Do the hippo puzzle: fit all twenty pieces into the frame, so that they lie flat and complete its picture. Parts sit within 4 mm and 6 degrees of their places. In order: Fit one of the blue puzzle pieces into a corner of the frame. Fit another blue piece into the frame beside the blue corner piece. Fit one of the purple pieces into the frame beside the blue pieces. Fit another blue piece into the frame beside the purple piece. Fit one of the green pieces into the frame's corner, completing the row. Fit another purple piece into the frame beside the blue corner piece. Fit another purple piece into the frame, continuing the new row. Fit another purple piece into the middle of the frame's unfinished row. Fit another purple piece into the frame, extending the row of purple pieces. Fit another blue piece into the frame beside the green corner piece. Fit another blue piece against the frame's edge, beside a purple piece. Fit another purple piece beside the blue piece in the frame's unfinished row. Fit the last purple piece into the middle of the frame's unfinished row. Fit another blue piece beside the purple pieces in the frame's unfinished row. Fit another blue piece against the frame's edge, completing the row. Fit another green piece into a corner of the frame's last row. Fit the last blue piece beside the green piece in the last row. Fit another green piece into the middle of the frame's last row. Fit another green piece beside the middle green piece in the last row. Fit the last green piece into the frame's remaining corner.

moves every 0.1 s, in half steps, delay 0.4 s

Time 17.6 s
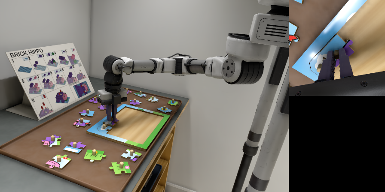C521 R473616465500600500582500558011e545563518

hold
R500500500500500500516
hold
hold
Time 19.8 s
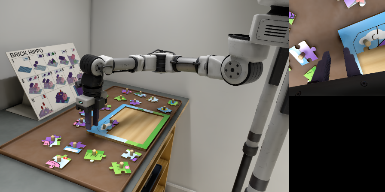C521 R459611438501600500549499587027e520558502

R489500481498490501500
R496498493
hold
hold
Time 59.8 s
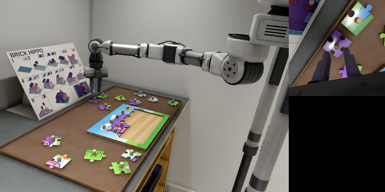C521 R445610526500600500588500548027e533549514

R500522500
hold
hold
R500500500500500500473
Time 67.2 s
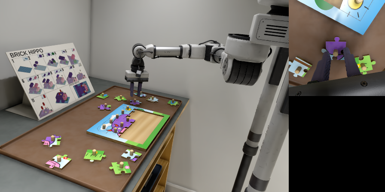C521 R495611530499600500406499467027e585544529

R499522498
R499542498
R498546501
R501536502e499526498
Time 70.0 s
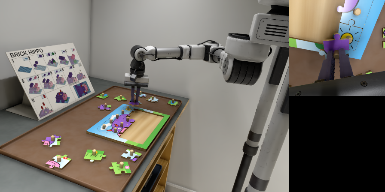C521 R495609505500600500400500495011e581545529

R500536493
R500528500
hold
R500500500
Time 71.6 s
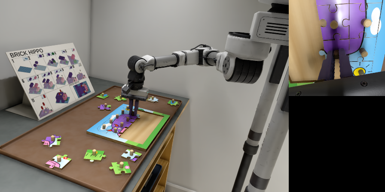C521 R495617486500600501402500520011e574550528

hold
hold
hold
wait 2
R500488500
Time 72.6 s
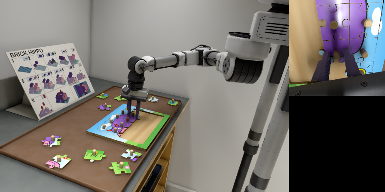C521 R495618486500600500402500520027e574550528

R507496582
R510498599e545500501
R510500606
R510500610
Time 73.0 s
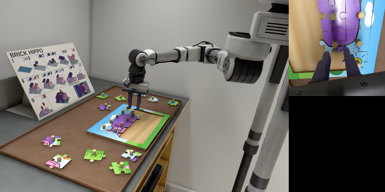C521 R495611491500600501402500520027e576546528

R509500613500500500500
R508498612
R510498610
R510500610
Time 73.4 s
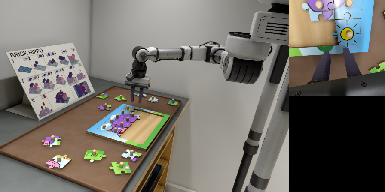C521 R498611512500600500402500520027e584546529

R510500610
R508498607
R506498601e484508500
R505500583e486510499
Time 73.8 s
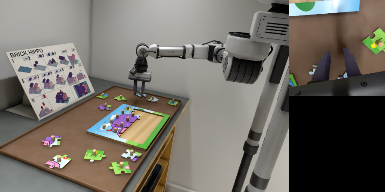C521 R500610536500600500402500520027e589544529

R505502560e484502500
R503500536
R501498513
hold
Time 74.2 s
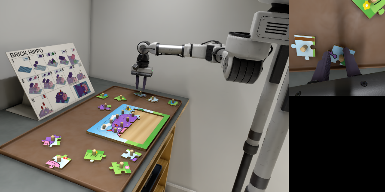C521 R502610558500600500402500520027e587544529

hold
R500500500
R500512500500498500500
R500534500
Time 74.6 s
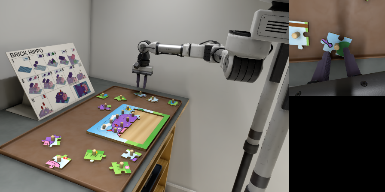C521 R503611565500600500402500520027e584545529

R499546498
R499544498
R500528500
hold
R500502500
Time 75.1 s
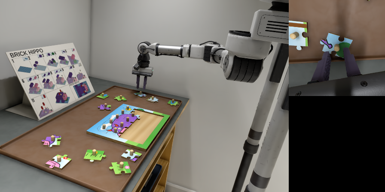C521 R503614565500600500402500519027e584546529

R500500500500500500473
hold
hold
hold
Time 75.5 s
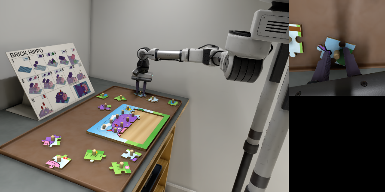C521 R503620564500600500402500519027e584549528

hold
hold
hold
hold
R500474500
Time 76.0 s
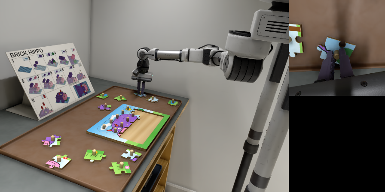C521 R503620564500600500402500519011e584549528

R500450496500502500500
R499446479500510500500
R498460457500522500500
R499480431500534500500
R498494410500544500500
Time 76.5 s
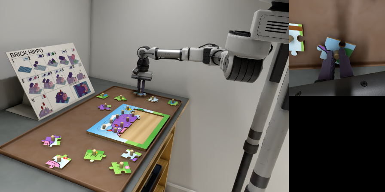C521 R502616564500600500402500519011e584548528

R498502399500550500500
R497502393498554501500e515514498
R497502390498554501500
R497502390500554500500
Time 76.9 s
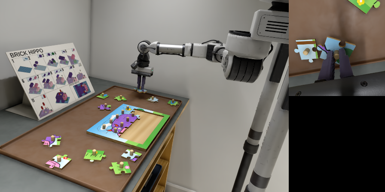C521 R502609556500600501406499534011e587544529

R497502390499554498500
R496502391498554501500
R497502397500552500500
R499500408500548500500
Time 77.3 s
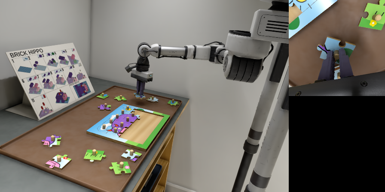C521 R501609530499600501429499570011e591545528

R498502429500536500500
R498508454498524501500
R498524478498512501500e492520498
R500536493e498526497
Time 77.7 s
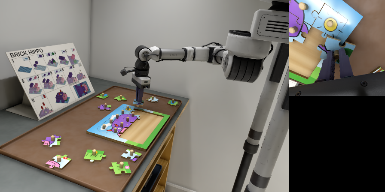C521 R500610508500600501460499592011e588546529

R500526500
hold
R500500500
hold
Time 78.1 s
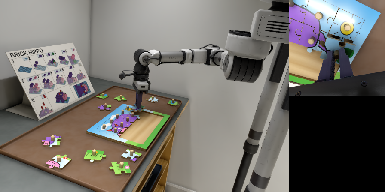C521 R500613499500600500475500597011e585549528

hold
R500502500
R500504500
R500506500
R500510500
R500512500
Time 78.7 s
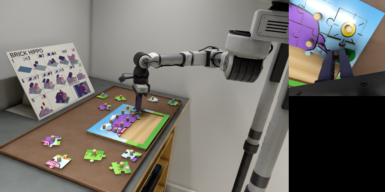C521 R500615499500600500475500597011e585551528

R500510500
R500506500
hold
hold
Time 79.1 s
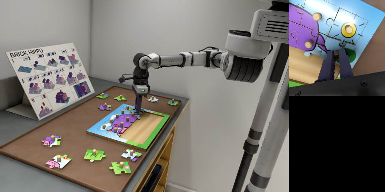C521 R500617499500600500475500597011e585552528

R500502500500500500516
hold
hold
hold
hold
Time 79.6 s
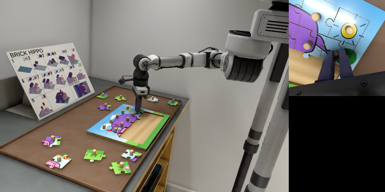C521 R500618499500600500475500597011e585552528

hold
R500486500
R500462500
R494456490
R484470470
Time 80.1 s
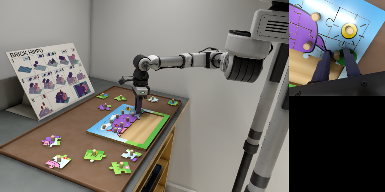C521 R500618499500600500475500597027e585553528

R468488442502496499500
R454498418502494499500
R444500403500492500500e399510486
R439500394498492501500e391518477
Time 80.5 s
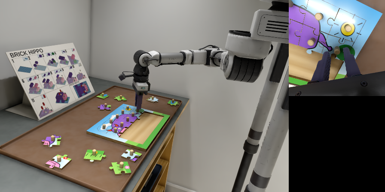C521 R500612498499600500475500597027e584549528

R437500391500492500500
R438500388500492500500
R438500388500492500500
R439500390498492501500
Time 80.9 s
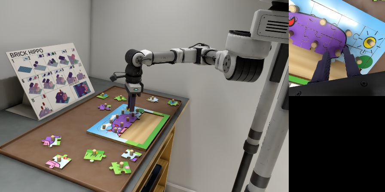C521 R491611482500600501471499596027e568549527

R439500390499492503500
R438500388499492503500
R436498389500492500500e406506421
R437498391500492500500
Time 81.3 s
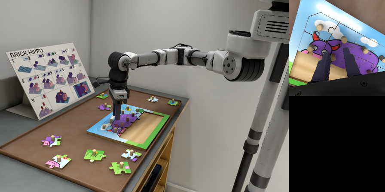C521 R477611459501600501466500594027e543551519

R439500390498492501500
R438498388499492503500
R440498391499492503500
R444500398499494503500
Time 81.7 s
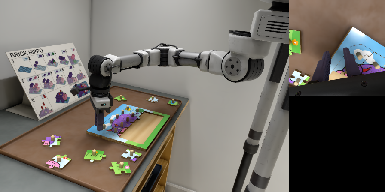C521 R464610435501600501460500592027e521551503

R454500418498494501500
R465498442
R479498468
R490500487
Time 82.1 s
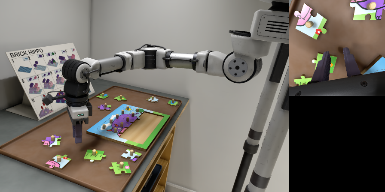C521 R452610414500600501455500589027e504550482

hold
hold
R501500502
R501510502
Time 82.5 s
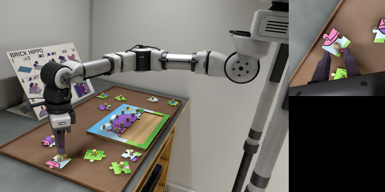C521 R443611398501600500452500588027e498549468

R501532502
R499544503
R500542500
R500528500
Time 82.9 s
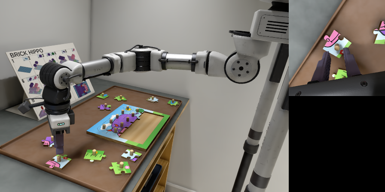C521 R443611398500600500452500588027e498549468

hold
R500504500
R500500500500498500473
hold
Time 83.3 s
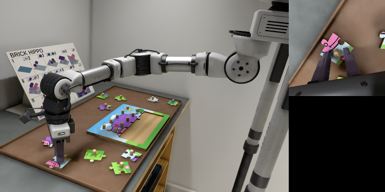C521 R443619398500600500452500588027e498553467

R500500500
hold
hold
hold
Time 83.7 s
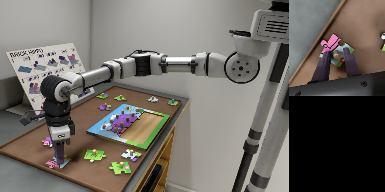C521 R443620398500600500452500588024e498554467

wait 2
R500474500
R504450502500504500500e499482505
R515446514501516502500e507486524
R532462530500530500500e515492540
R552480548500548500500
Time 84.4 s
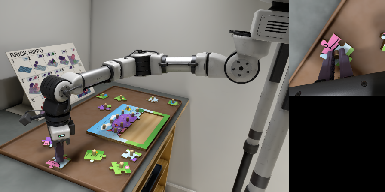C521 R443620398500600500452500587011e498554467

R567494562500562500500
R578502572502572499500
R582502575501576497500
R584502575499578498500
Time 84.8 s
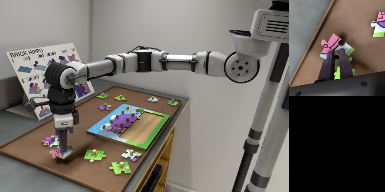C521 R446610401500600500462500593011e500551472

R584502575499578498500
R584502575502578499500
R583502576502578499500
R578502572499574498500e583522562
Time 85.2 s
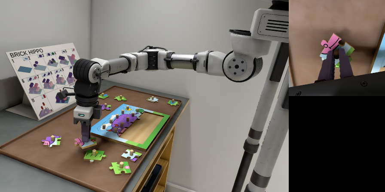C521 R462609415500600500512500599011e510553490

R571502565499568498500e583526553
R555504549501552497500
R538508533502534499500
R519524517502516499500
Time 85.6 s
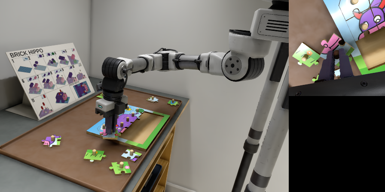C521 R480609431499600500564500577011e527556507

R506536506
R498528501
hold
hold
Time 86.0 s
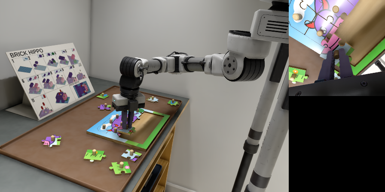C521 R491610441500600500588500548011e541560516

hold
hold
R500502500
R499504498
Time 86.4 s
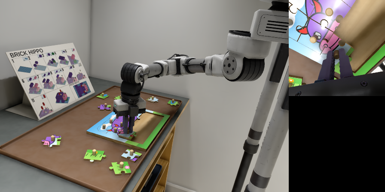C521 R492615442501600500590499545011e542562516

R499508498
R502512499
R500512500
R500510500
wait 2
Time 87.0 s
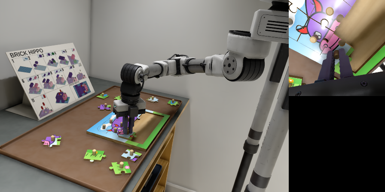C521 R492616442501600500589499545011e542563516

R500502500500502500516
hold
R500502500500500500500
hold
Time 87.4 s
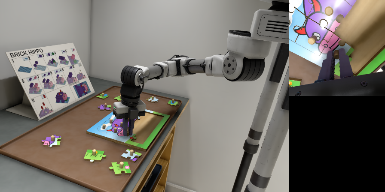C521 R492618442500600500589500545011e543564516

hold
hold
R500486500
R500462500
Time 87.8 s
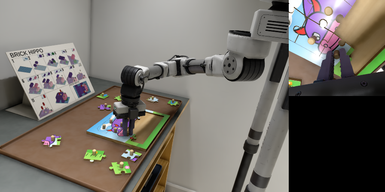C521 R492618442500600500590500544013e543564516

R489456497500494500500
R471470490500484500500
R444488484500472500500
R421496480500460500500
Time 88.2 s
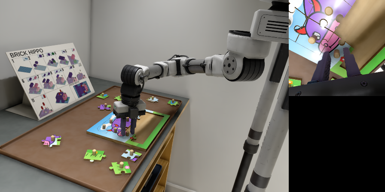C521 R492616442500600500590500544027e543563516

R404500476499450498500
R397500471500444500500e431488450
R392498471500444500500
R392498471500444500500
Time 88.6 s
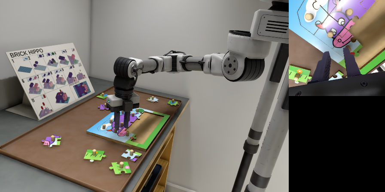C521 R484610440500600500582500557027e537559514

R389498470499444503500
R389500470499442503500
R395500472498444501500
R400498473498448501500
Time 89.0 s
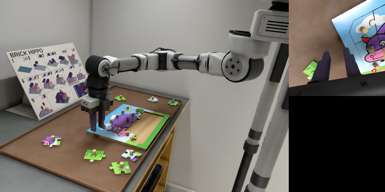C521 R462610434502600500553499585027e522555503

R418498479499458503500
R442500485501470502500
R465500493501482502500
R485500498
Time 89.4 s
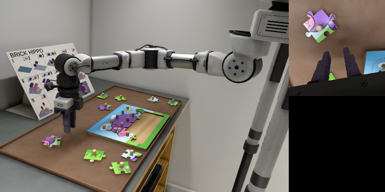C521 R439610428501600500514500599027e508551488

hold
R500500500
hold
R500512500
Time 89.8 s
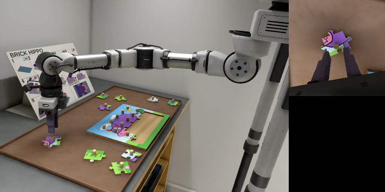C521 R428610426501600500494500600027e501549476

R500534500
R500548500
R500544500
R500530500
hold
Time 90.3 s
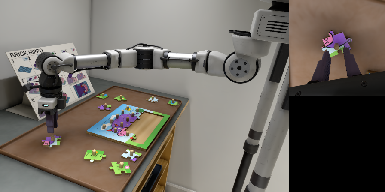C521 R428611426500600500494500600027e501549476

hold
hold
R500500500500500500473
hold
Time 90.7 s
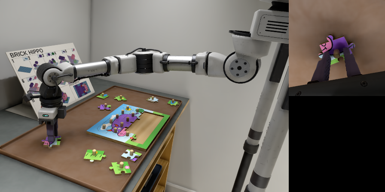C521 R428619426501600500494500600027e502553475

hold
hold
hold
hold
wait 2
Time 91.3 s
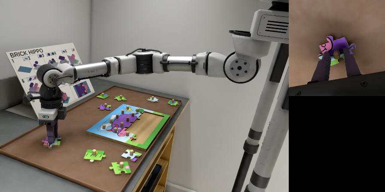C521 R428620425500600500494500600024e502554475

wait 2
R500474500
R504450502
R522446510500504500500
R545460520500510500500
R573478533500518500500
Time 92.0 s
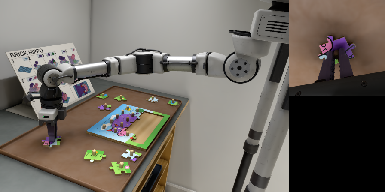C521 R428620425500600500494500600011e502554475

R596494543500524500500e556512586
R610502548499526498500e570522591
R614502551499528498500
R617502552501528497500
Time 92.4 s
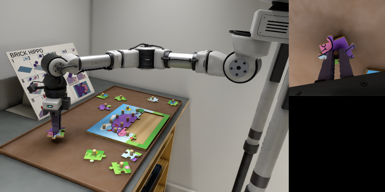C521 R431611427500600500496500600011e504549481

R618502551501528497500
R619502552501528497500
R618504553499528498500
R610502548499528498500
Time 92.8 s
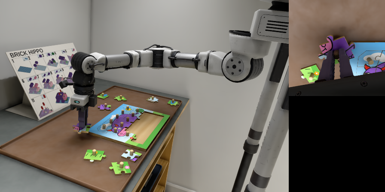C521 R455609437499600500516500599011e518552500

R600502543501524497500e594516544
R576504534501518497500e573514529
R551510523501512497500
R526524512
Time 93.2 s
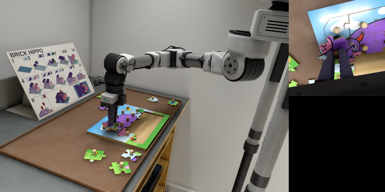C521 R480609448499600500536500593011e538554516

R509536504500502500500
R500528500
hold
hold
